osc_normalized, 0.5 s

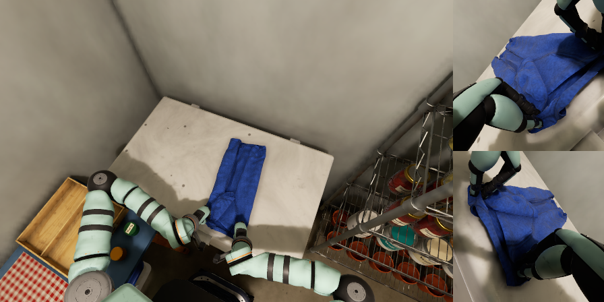R 419 -33 46, 2 1 -100, 94 35 2, 0, tips 12 34 106, 19 43 106, 3 44 106. L 418 106 46, 2 0 -100, -100 6 -2, 0, tips 13 -30 106, 18 -42 106, 4 -44 106. Base. Camera 297 -119 966, 40 27 -88, 42 -90 -8

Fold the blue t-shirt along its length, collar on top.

[0.013, 0.002, -0.001, 0.000, 0.000, 0.000, 0.99, 0.000, 0.000, 0.000, 0.000, 0.000, 0.000, 0.000, 0.000, 0.000, 0.013, -0.002, 0.000, 0.000, 0.000, 0.000, 1.00, 0.000, 0.000, 0.000, 0.000, 0.000, 0.000, 0.000, 0.000, 0.000, 0.000, 0.000, 0.000]
